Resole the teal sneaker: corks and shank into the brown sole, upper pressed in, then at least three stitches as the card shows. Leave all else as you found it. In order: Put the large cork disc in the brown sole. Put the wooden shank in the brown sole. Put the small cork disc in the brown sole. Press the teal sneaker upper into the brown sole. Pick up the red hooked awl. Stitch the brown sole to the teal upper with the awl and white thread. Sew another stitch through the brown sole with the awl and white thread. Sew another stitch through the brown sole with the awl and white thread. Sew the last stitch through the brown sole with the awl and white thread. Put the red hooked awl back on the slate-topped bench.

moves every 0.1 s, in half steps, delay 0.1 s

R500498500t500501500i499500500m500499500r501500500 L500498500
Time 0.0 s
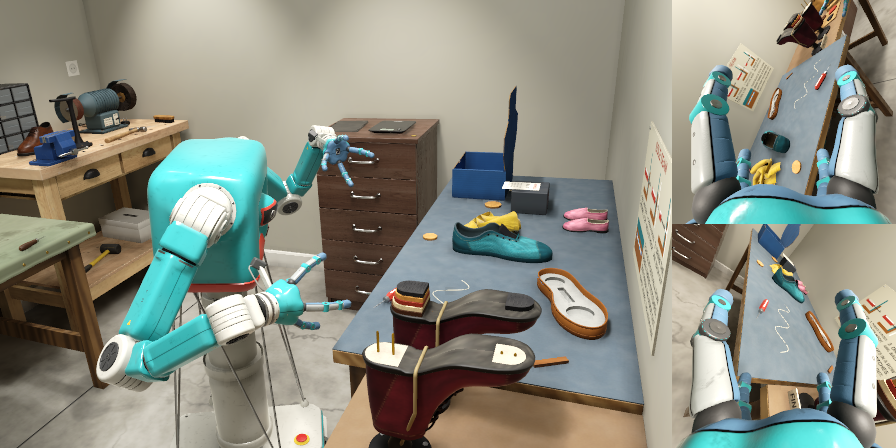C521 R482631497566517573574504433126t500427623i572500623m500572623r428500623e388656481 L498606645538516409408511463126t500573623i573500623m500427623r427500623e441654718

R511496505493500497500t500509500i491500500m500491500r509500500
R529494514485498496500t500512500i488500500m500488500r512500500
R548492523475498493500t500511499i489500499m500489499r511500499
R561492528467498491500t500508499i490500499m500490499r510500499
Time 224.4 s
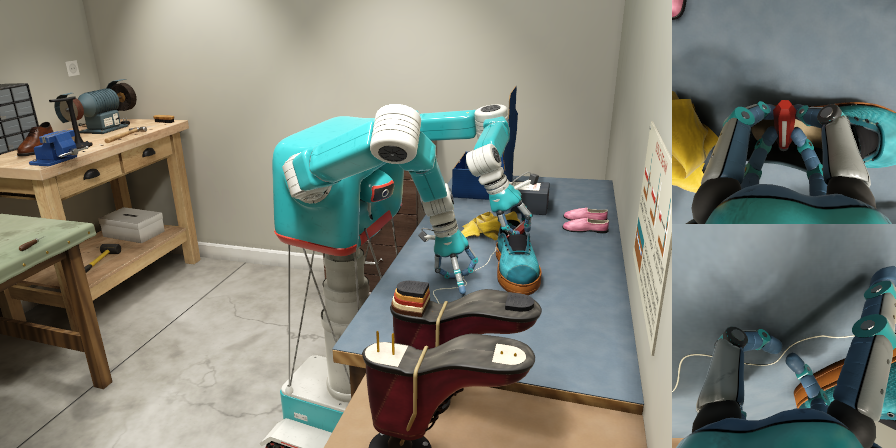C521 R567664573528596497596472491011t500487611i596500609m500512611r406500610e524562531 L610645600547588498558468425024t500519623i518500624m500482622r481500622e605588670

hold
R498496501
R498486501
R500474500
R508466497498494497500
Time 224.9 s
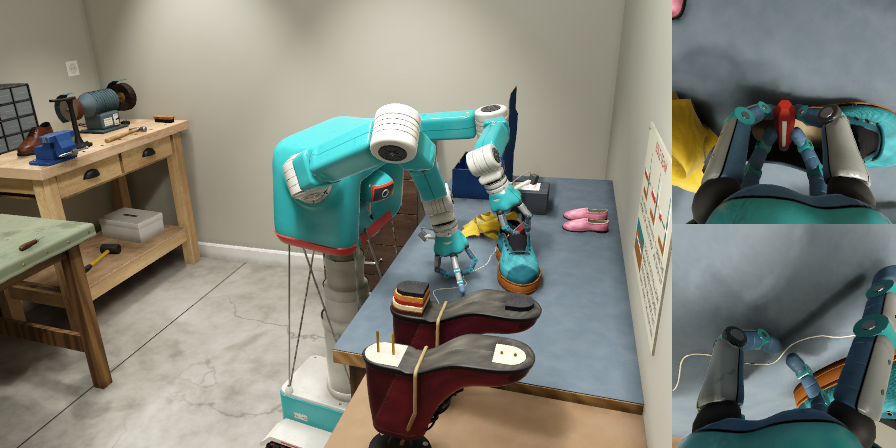C521 R567663573528596497596472491012t500487611i596500608m500513611r404500608e523561531 L610646600547588498558468425024t500519623i518500624m500482622r481500622e605588670

R520460494494486495500
R537450487489474491500e484466511
R554442483484462487500
R561446480481456484500
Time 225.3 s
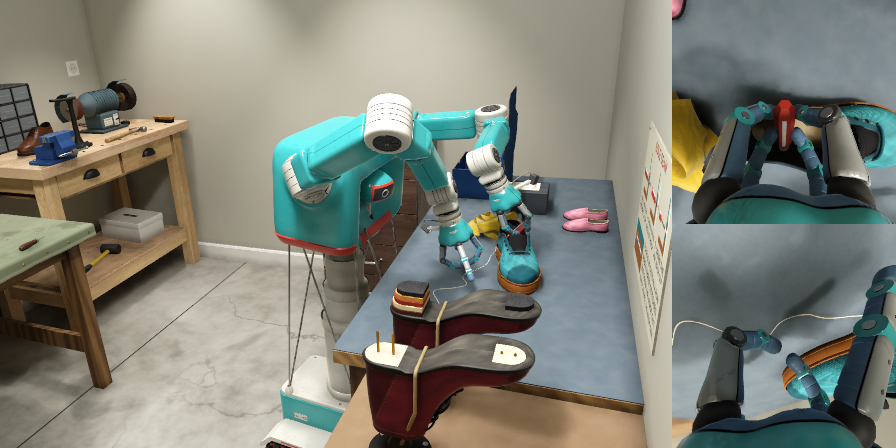C521 R571654571532595496595468503012t500487611i596500608m500513611r404500608e520555532 L610646600547588498558468425024t500519623i518500624m500482622r481500622e605588670

R563458478481454484500
R562472481480452482500
R562482484480452482500e507504503
R563504488483454483500e518514505
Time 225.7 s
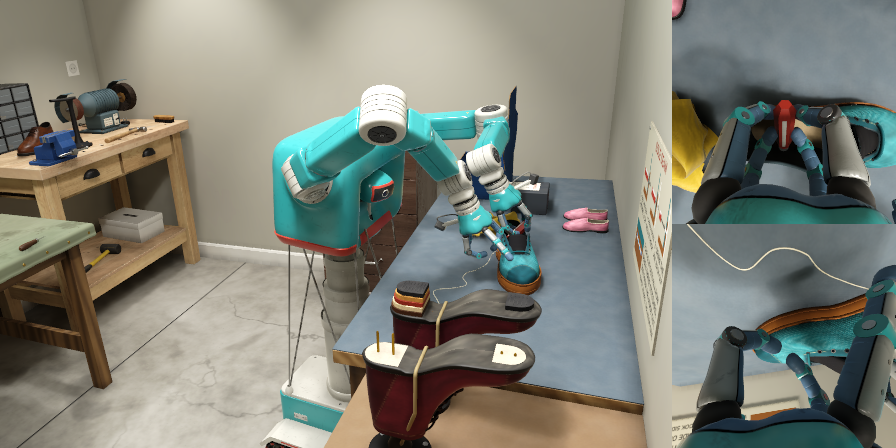C521 R585645567545589496583460539012t500487611i596500608m500513611r404500608e518552533 L610645600547588498558468425024t500519623i518500624m500482622r481500622e605588670

R560522492483456483500
R547532494485464486500
R532528497490474490500
R516520501494486495500
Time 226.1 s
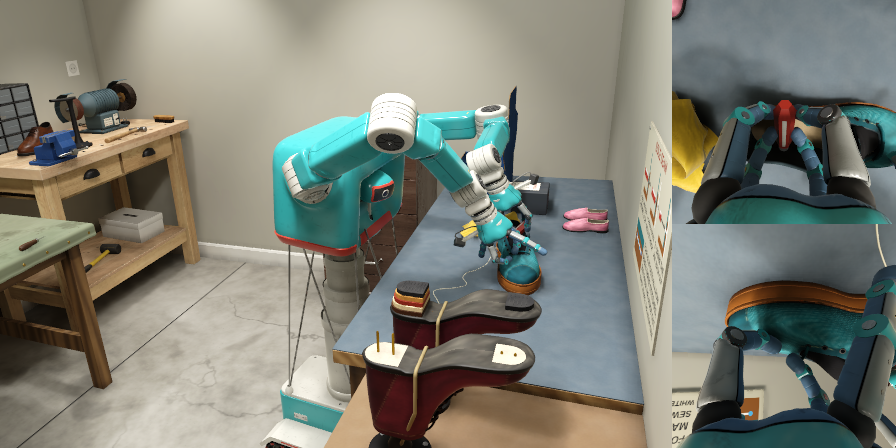C521 R598649565555583501561459567012t500487611i596500608m500513611r404500608e523557533 L610646600547588498558468425024t500519623i518500624m500482622r481500622e605588670

R508524502t500497504
R507530503t500496506
R504534502t500495505i499500501m500499500r500500501
R504536502t500497505i496500504m500496499r502500502
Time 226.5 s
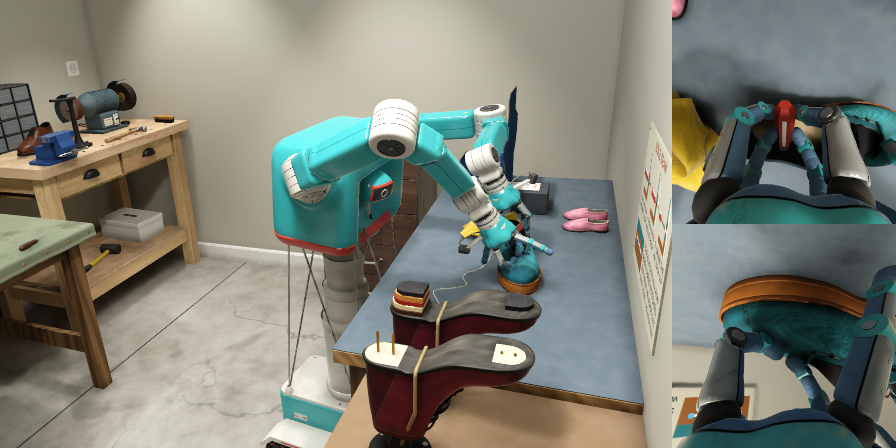C521 R600650564558581501556459572007t500491605i596500608m500512609r404500608e524560532 L609645600547588498557467425024t500519623i518500624m500482622r481500622e605588670

Rt500497505i495500504r505500504
Ri495500504r505500504
Rt500496505i495500504r505500504
Ri495500504r505500504
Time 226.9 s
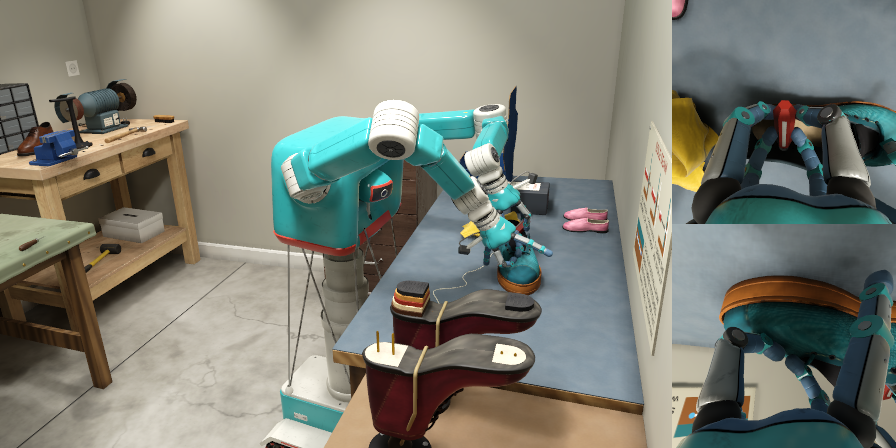C521 R600650564558581501556459572006t500492604i592500612m500512608r408500611e524560532 L609645600547588498557467425024t500519623i518500624m500482622r481500622e605588670

Ri495500504r505500504 L503500498
Rr506500504 L508496497
Ri499500501r506500504 L511494498
L511492498
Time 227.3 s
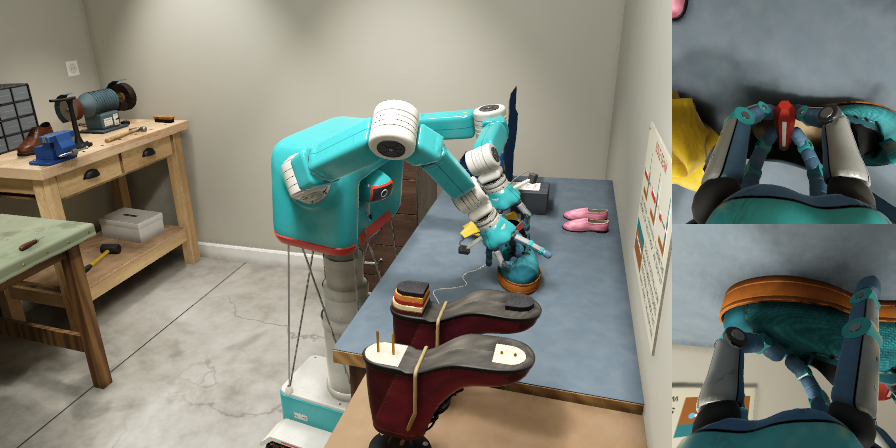C521 R600650564558581501556459572006t500491604i587500616m500511608r413500616e524560532 L609645600547588498557468425024t500519623i518500624m500482622r481500622e605588670

L511492498
hold
hold
L509496499
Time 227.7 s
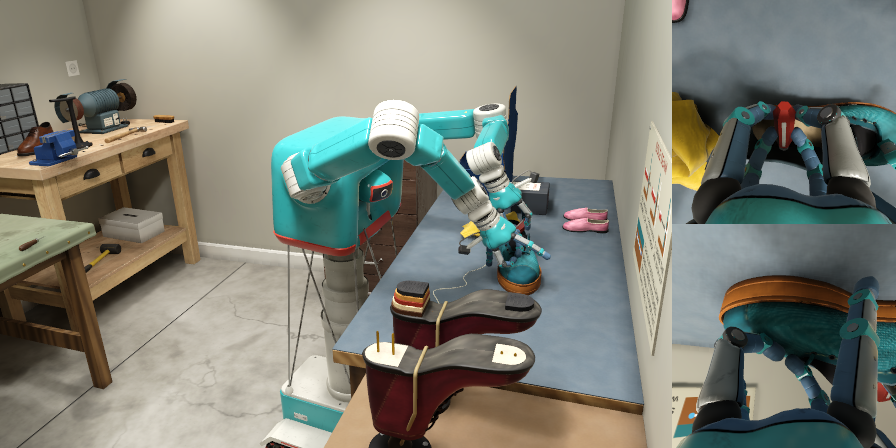C521 R600650564558581501556459572006t500491604i587500616m500511608r418500619e524560532 L610644600547588498557468425024t500519623i518500624m500482622r481500622e605588670

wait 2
L515488497
R504532502 L522480497
L527476496500500500500
L525476497
L525476497
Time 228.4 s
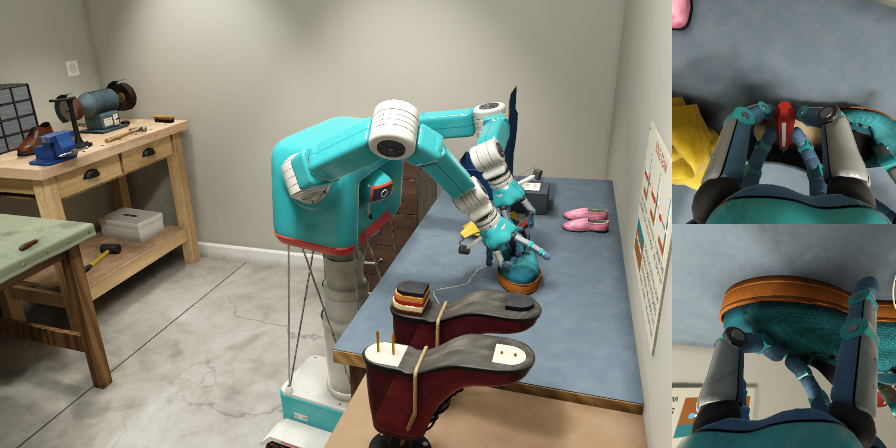C521 R600650564558581501556459572006t500491604i587500616m500511608r418500619e524560532 L612642600546589498557468424024t500519623i518500624m500482622r481500622e605587671

L527476496
L525476495500500500500
L521480495
L513490498
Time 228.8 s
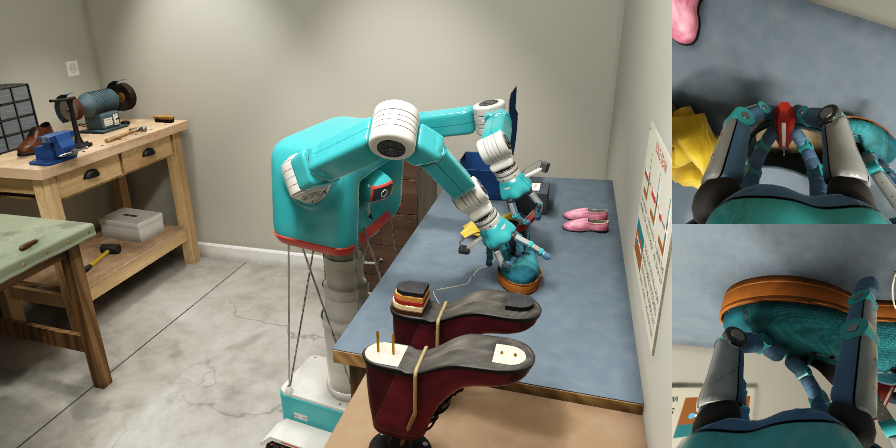C521 R600650564558581501556459572006t500491604i587500616m500511608r418500619e524560532 L616637599546589498557468424024t500519623i518500624m500482622r481500622e605584671

hold
hold
hold
L504508499499494506500
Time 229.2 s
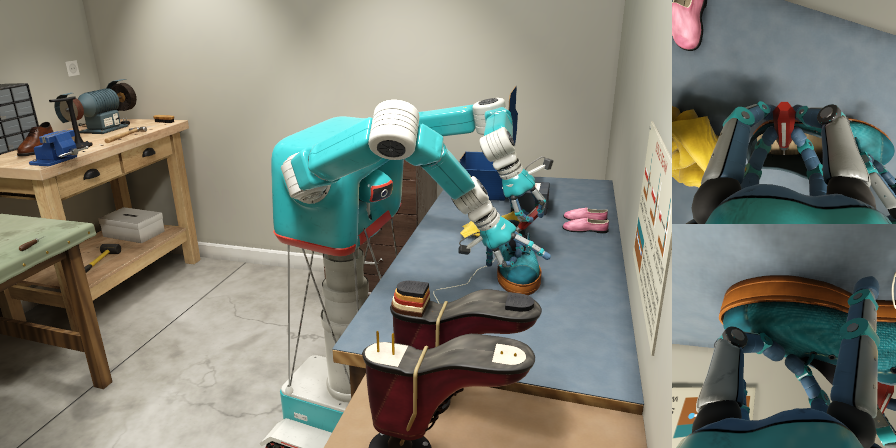C521 R600650564558581501556459572006t500491604i587500616m500511608r418500619e524560532 L617636599546589498557468424024t500519623i518500624m500482622r481500622e605584672

L504514502497488509500
L504514502497488509500
L501512502497492507500
L497512499498496504500
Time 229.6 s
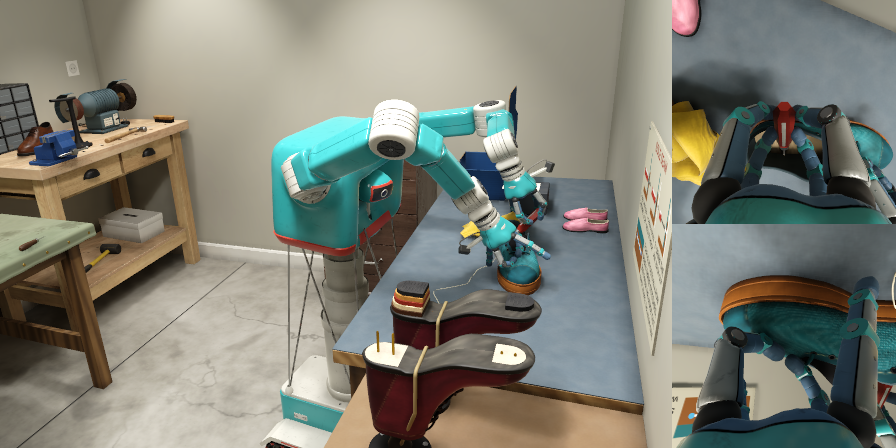C521 R600650564558581501556459572006t500491604i587500616m500511608r418500619e524560532 L617638600542591499564470429024t500519623i518500624m500482622r481500622e606585672

L494514499499498503500
L492514498
L492512498
L490512500
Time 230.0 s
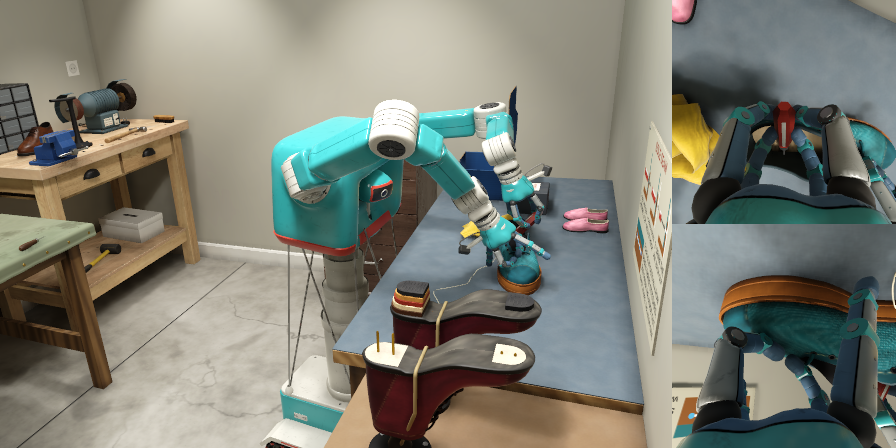C521 R600650564558581501556459572006t500491604i587500616m500511608r418500619e524560532 L615640600541591499565470430024t500519623i518500624m500482622r481500622e606587672

L486518497
L483520497
L481524496
L479526498501502502500
